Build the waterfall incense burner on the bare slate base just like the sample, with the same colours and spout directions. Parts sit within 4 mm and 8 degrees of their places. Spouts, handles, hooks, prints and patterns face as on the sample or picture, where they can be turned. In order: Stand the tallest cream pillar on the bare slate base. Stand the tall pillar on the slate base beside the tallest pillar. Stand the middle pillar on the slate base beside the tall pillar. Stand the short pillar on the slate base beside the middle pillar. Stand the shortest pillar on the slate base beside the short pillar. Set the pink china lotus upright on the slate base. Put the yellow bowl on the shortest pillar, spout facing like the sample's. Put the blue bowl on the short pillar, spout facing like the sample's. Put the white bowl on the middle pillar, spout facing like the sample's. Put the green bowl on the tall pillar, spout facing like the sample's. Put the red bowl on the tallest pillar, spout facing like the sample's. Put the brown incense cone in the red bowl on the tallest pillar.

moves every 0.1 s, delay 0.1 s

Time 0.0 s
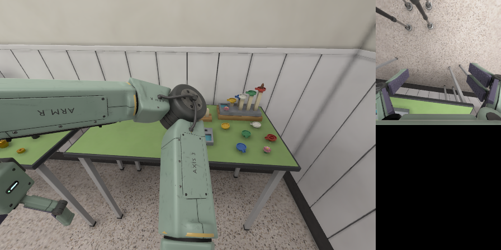C536 R426577278500600500401500490120e496543329

hold
B502498500
B509492500
B518484500
B527476500
B533469501
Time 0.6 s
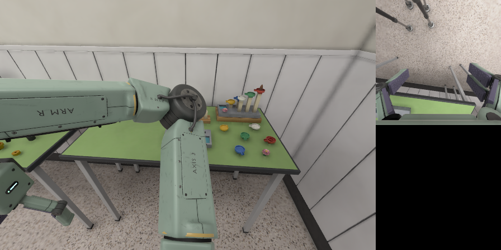C536 R426577278500600500401500490120e495543328

B539464501
B542461501
B543461500
B542461500
B539465501
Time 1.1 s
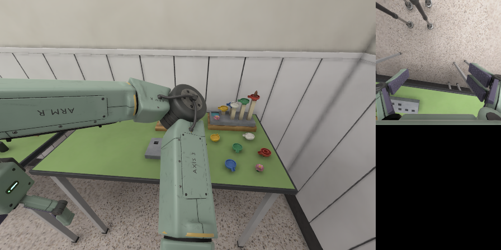C536 R426576278500600500400500490120e494543327

B535469501
B529474500
B520481500
B511489500
hold
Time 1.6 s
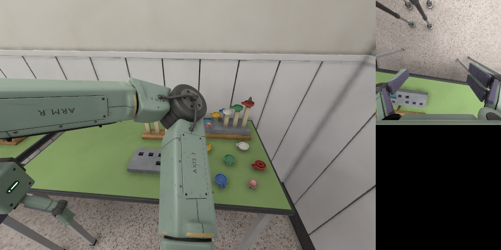C536 R426576278500600500400500490120e496543329

hold
hold
hold
hold
hold
hold
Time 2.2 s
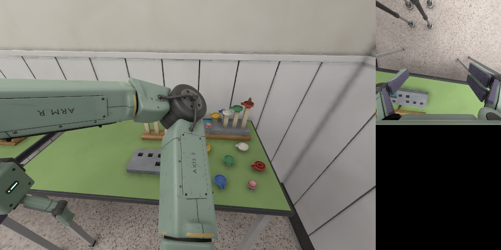C536 R426577278500600500401500490120e496543329

R502500507500500500460
R504500515500500500460
R507501526500503500460
R510501536500507500460e531502499
R513500545500512500460e540494494
R514500550500517500460e539497494
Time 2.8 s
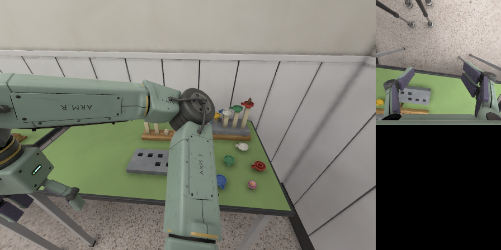C536 R429577288500600500400500495098e504546330

R514500551501520500460
R514501550501521500460
R514501550500522500465
R514501551500523500500
R513501551501522499500
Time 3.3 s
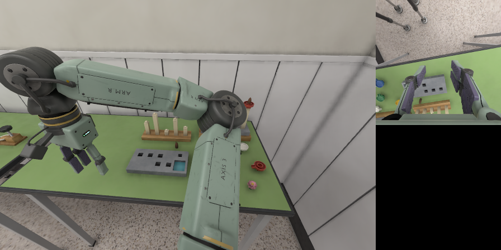C536 R436577316500600499405500530052e521547327

R514501551501522499500
R513500549501522500500
R513500548501522500500
R511500542501521500500
R509500534501519500500
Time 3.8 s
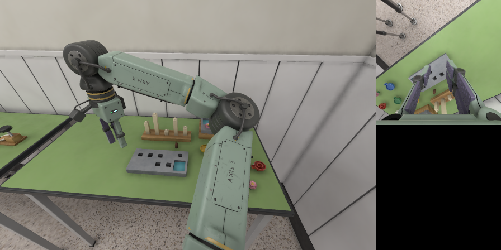C536 R444577342500600499425501566036e527547326

R506500523501514500500
R503500515501509500500
R501500508501504500500
hold
hold
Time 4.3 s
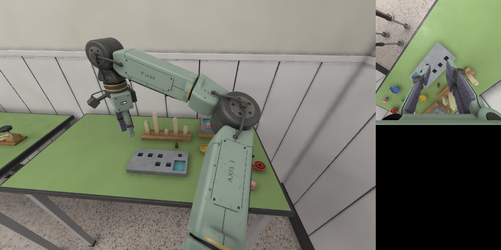C536 R447578354500600500442500581036e527546325

hold
hold
hold
R499500499
hold
hold
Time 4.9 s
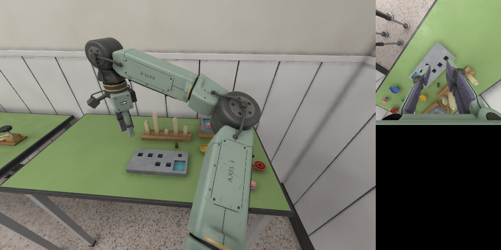C536 R446578354500600500442500581036e527546325

hold
R502500506
R504500514500501500500
R506501526500504500500
R509501536500509500500
R511500544500514500500
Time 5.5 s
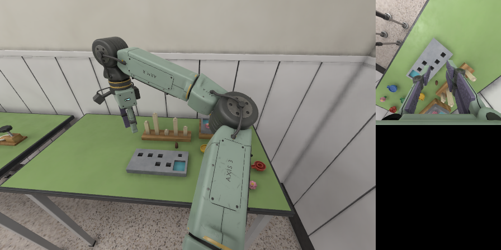C536 R448578362500600500445500583036e526546326

R512500549500518500500
R512500551501520500500
R513501550501521500500
R513503550501522499500
R511506547501521499500
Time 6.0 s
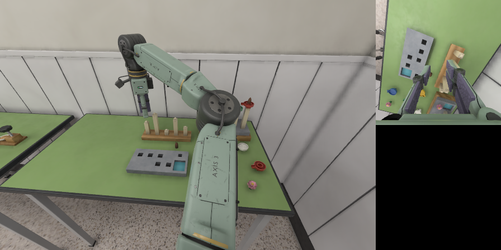C536 R455578388500600499476501597036e517546328

R509510539502519500500
R508513530502517500500
R504514517501511500500
R501512507501506500500
R500507502
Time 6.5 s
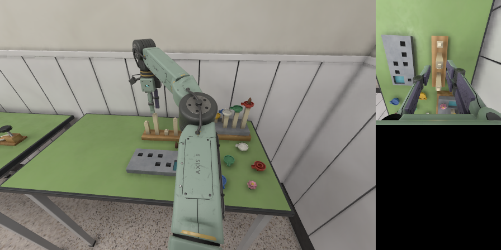C536 R458584403500600499504501600036e505549331

hold
hold
R500505501
R500511501
R500516500
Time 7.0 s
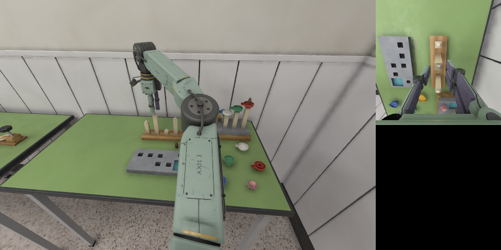C536 R458586404500600500505500600036e507550331

R500517500
R500516500
R500514500
R500510500
R500506500
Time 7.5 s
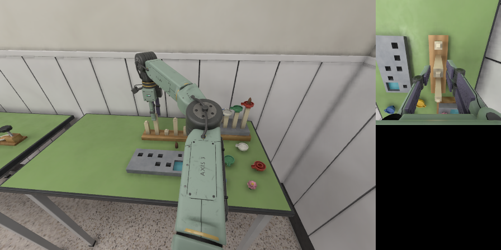C536 R458595404500600500505500600036e510554332

R500503500
hold
R500500500500500500474
R500500500
hold
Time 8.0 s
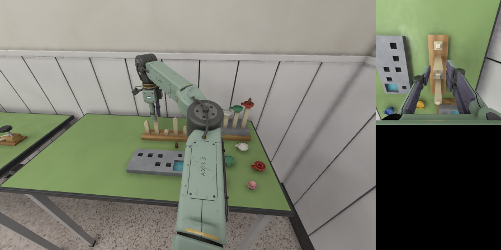C536 R458596404500600500505500600034e510555332

hold
hold
hold
hold
hold
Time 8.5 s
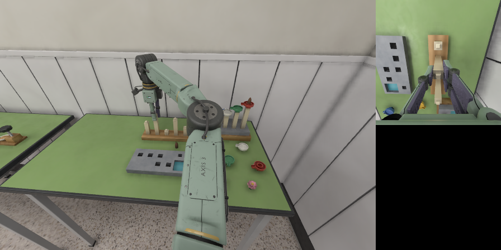C536 R458596404500600500505500600020e510555332

hold
hold
R500494500
R500486499
R499479497
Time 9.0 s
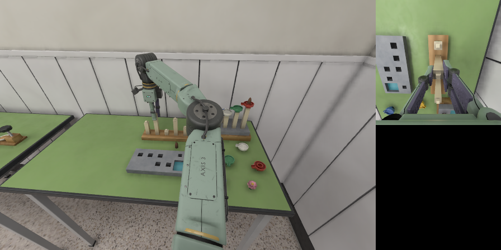C536 R458594404500600500505500600019e510555332

R497476492
R492478478
R488483464
R485489455500501500500
R483494451
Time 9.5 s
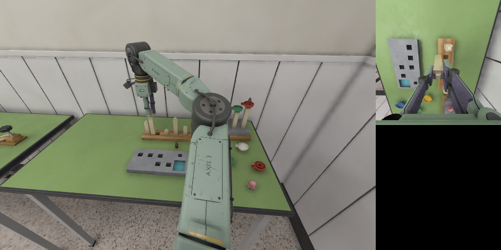C536 R455584393500600501506499600019e513549330

R483498449499501500500
R484502452
R486508459498501500500
R489512469
R494514482499501500500
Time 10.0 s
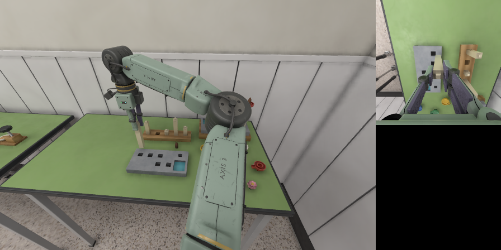C536 R447585369500600501507499600019e523547327

R497513492
hold
R500502500
R500500500
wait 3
R500501500
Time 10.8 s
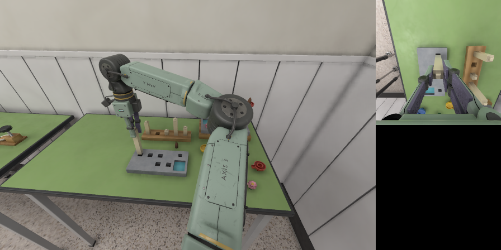C536 R446589365500600500508500600019e525549327

R499503500
R499504500
R500505500
R500505500
R500505500
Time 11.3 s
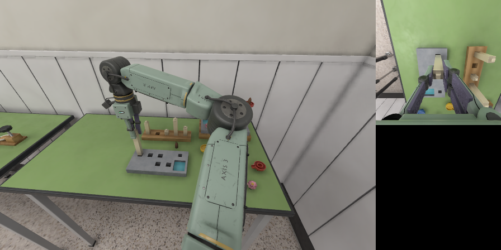C536 R445592365500600500508500600019e525549327

R500505500
R500505500
R500505500
R500505500
R501503500
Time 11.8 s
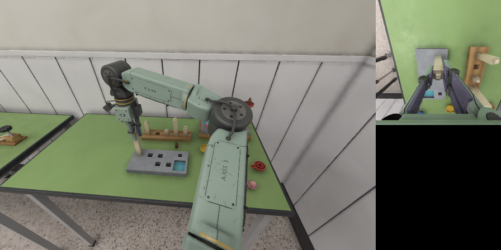C536 R445594365500600500508500600019e525551328

R501501500
hold
R500501500
hold
R500501500500500500512
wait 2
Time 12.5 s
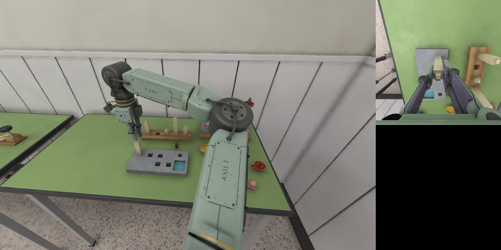C536 R445595365500600500508500600020e526551328

hold
hold
hold
hold
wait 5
R500493500
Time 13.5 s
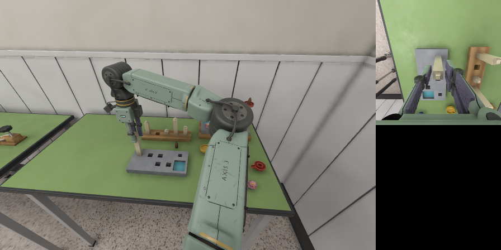C536 R445595365500600500508500600031e526551328

R500483501
R502470503
R507462506
R517465515
R527473526
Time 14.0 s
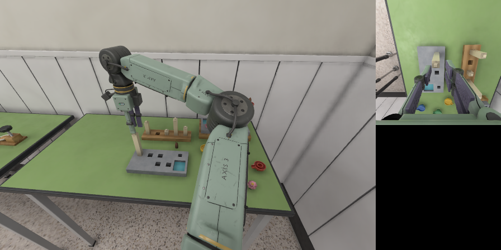C536 R447582367500600500508500600031e524546326

R535487534
R539499537500500500505
R541508539500499500500
R539512538
R540515538
